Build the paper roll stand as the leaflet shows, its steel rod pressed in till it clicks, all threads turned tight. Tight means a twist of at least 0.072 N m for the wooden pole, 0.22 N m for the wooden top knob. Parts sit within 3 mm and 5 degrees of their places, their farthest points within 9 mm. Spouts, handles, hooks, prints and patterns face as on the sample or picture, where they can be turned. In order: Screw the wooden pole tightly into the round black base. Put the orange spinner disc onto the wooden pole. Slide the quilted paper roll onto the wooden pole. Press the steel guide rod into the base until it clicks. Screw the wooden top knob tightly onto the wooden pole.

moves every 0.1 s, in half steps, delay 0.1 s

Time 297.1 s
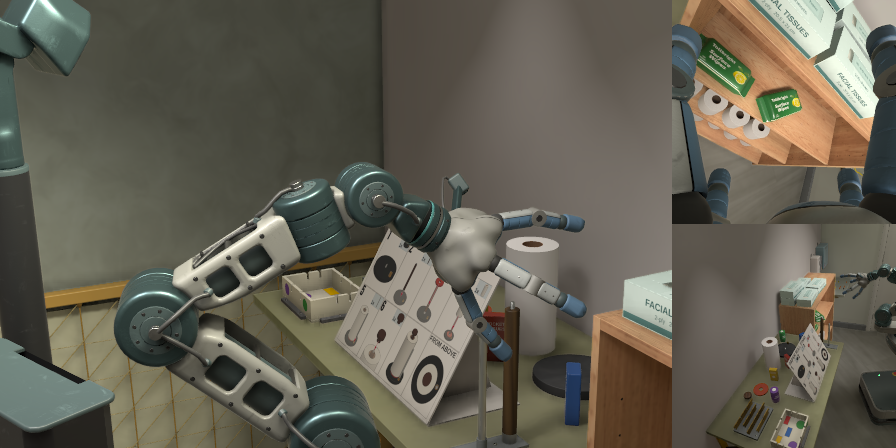C516 R564606537582554519527493404161t500407658i593500658m500593658r407500658e447604514

hold
R500494500
R500482500e500482500
R500466500e500464500
R500454500e500454500
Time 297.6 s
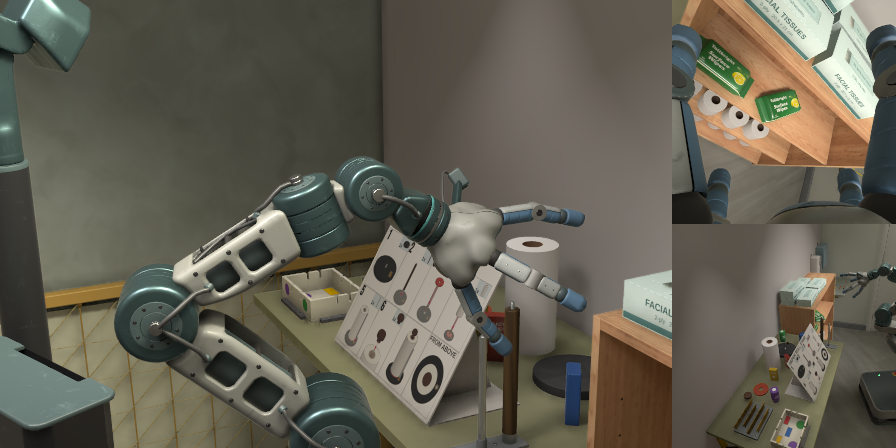C516 R564602537582554519527493404161t500407658i593500658m500593658r407500658e447600514

R500446500e503452500
R500450500e503454500
R500456500e500458500
R500460500e500460500
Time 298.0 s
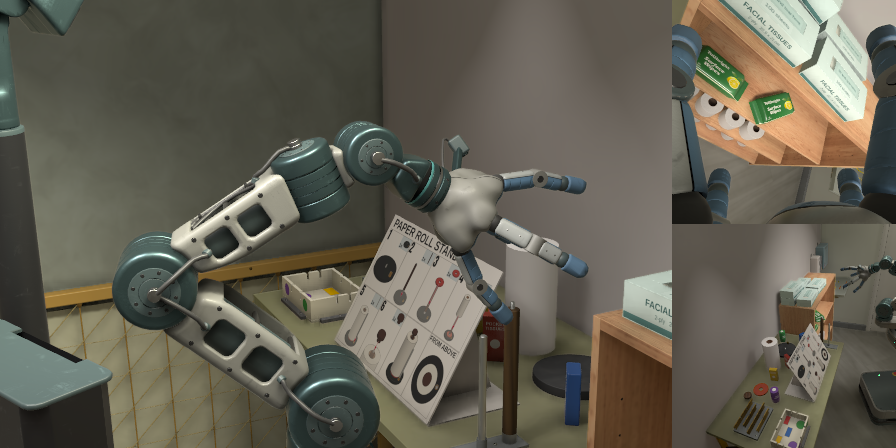C516 R564591537582554519527493404161t500407658i593500658m500593658r407500658e448590514

R500464500e498462499
R500476500e494468501
hold
hold
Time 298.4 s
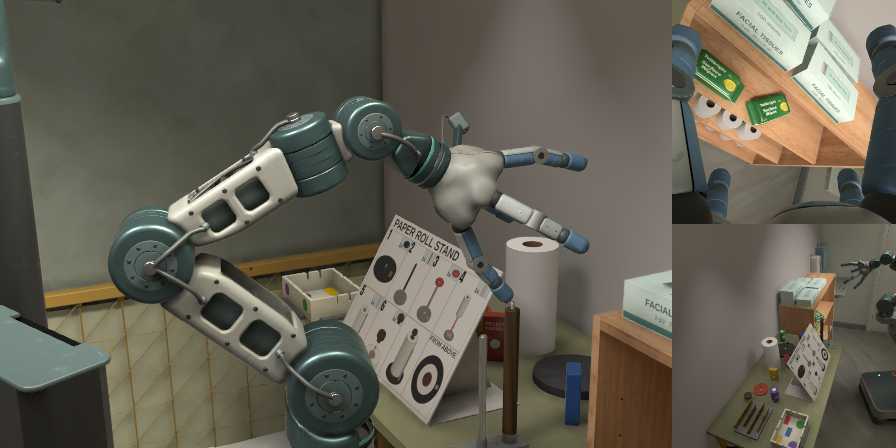C516 R564586537582554519527493404161t500407658i593500658m500593658r407500658e447583514

hold
hold
hold
B500500501
B502500506
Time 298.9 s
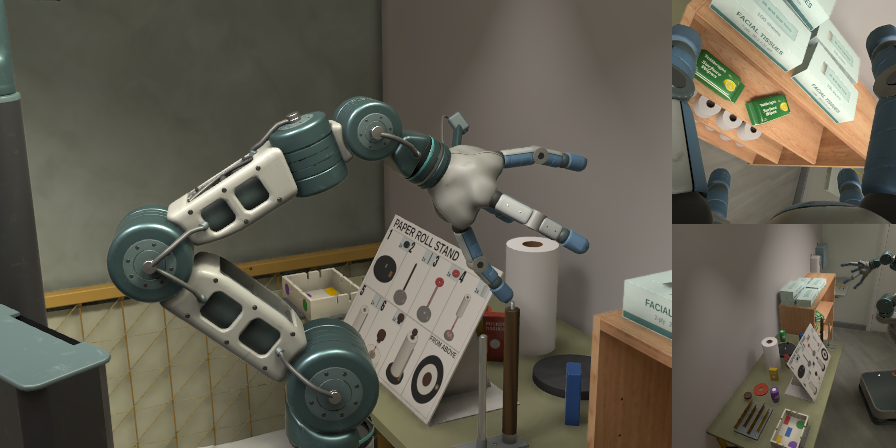C516 R564586537582554519527493404161t500407658i593500658m500593658r407500658e447584514

B506500514
B509500523
B512500531
B515501538
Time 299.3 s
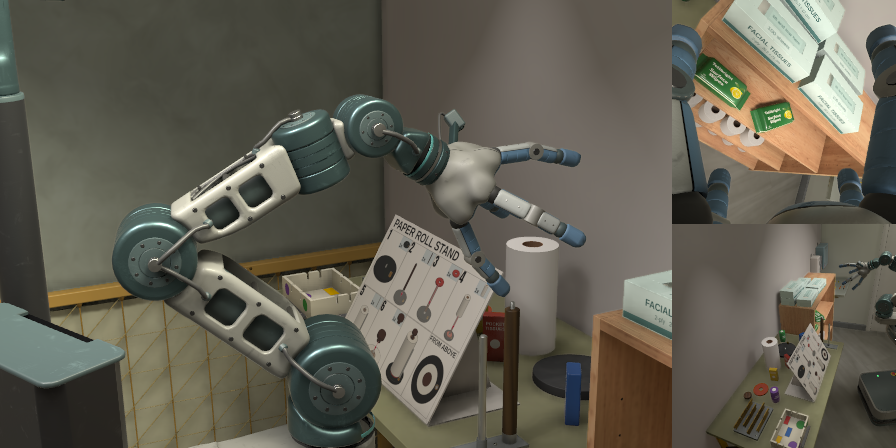C516 R563586546581554524533493406161t500407658i593500658m500593658r407500658e448584517

B518501545
R500500503 B520501550
B523501556
B525501562
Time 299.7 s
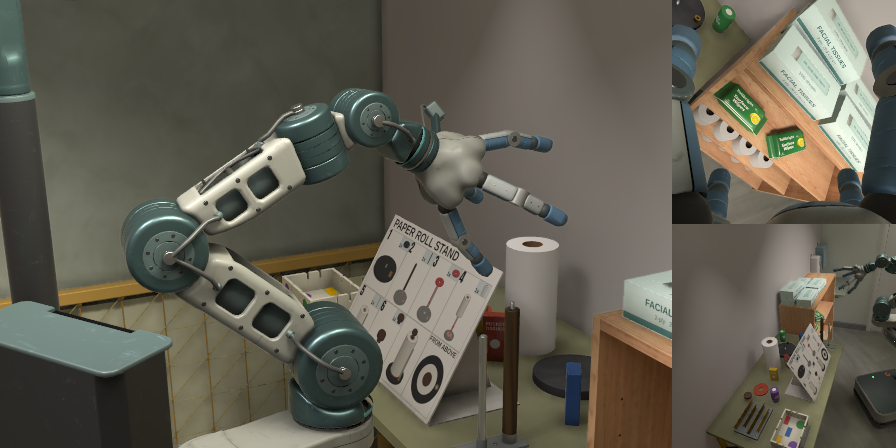C516 R559586570576554536547493412161t500407658i593500658m500593658r407500658e450584523

B527502567
B529502572
R498500501 B530502575
B531502577
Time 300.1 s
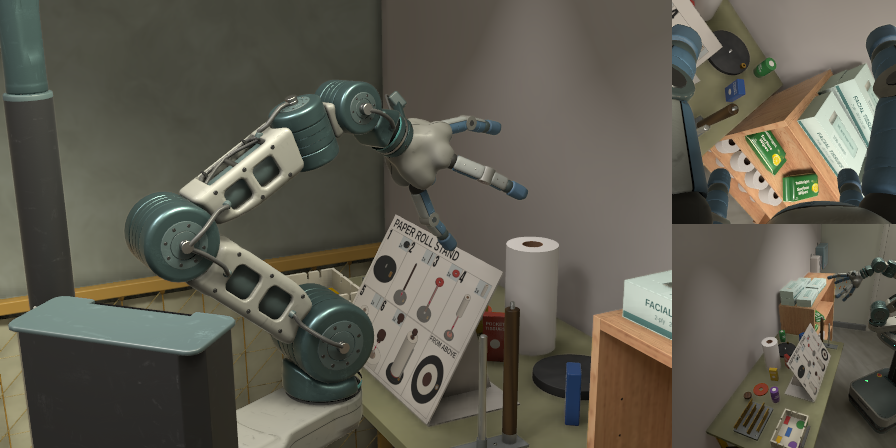C516 R547586602566554552565493424161t500407658i593500658m500593658r407500658e450584533

B532503579
B532503580
B532503580
B532503578
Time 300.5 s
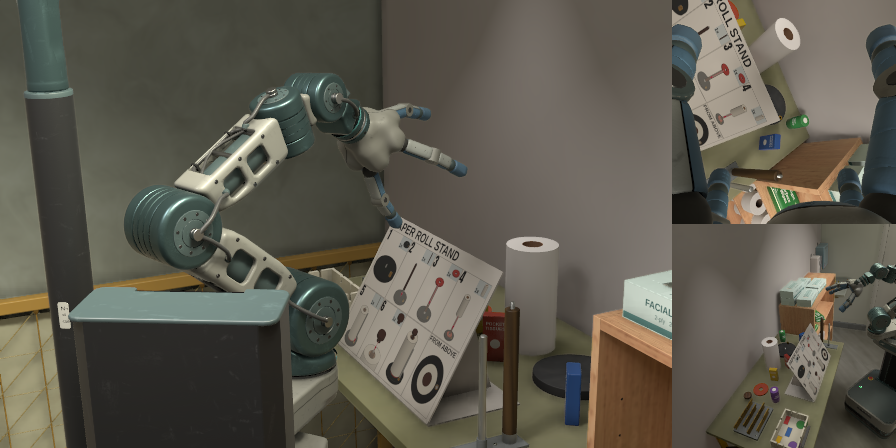C516 R524586635551554566582493443161t500407658i593500658m500593658r407500658e448584543

B532503578
B531503576
B530502573
B529502569
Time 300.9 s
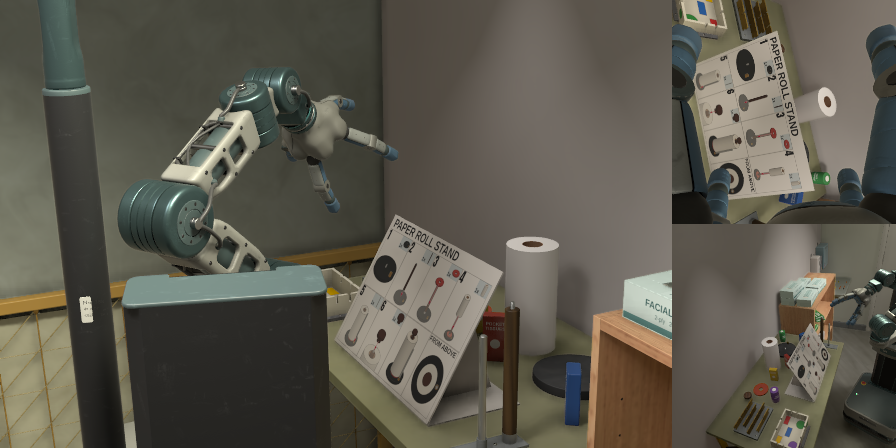C516 R499586657536554576592493461161t500407658i593500658m500593658r407500658e445584550

B527502566
B525502562
B522502555
B520502549
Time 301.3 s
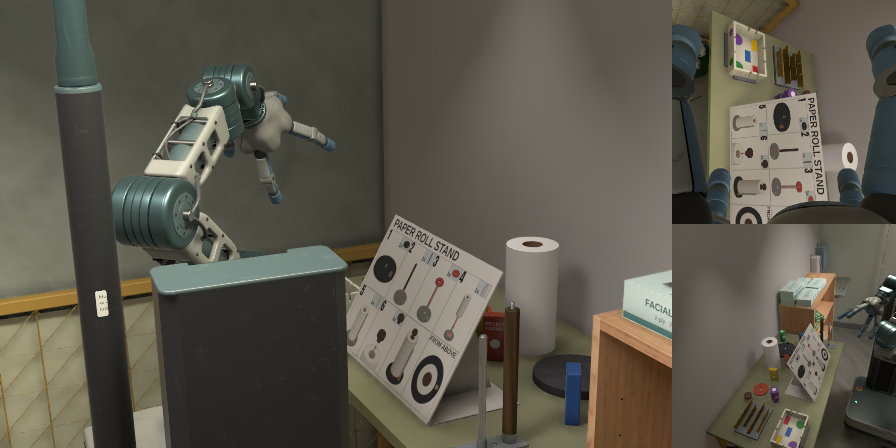C516 R469586674519554582598493483161t500407658i593500658m500593658r407500658e439584559

B517501542
B514501535
B511501529
R503498499 B509501523
